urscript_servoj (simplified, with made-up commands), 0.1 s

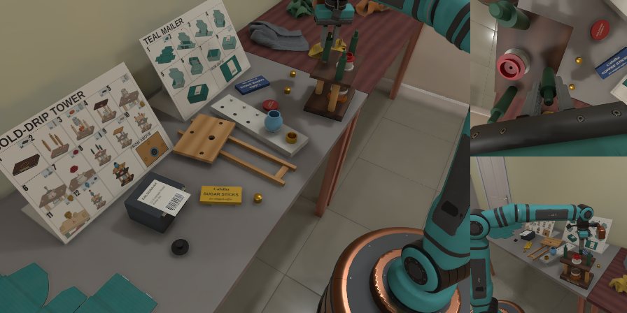R joints 30 5 91 0 83 20, 628 -324 221, 0 0 -100, 76 65 0, 23. Camera 210 736 821, 42 -55 -72, -80 -60 0
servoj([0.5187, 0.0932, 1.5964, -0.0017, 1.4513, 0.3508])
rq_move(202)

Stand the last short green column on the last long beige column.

servoj([0.5194, 0.0944, 1.6097, -0.0015, 1.4367, 0.3501])
rq_move(254)
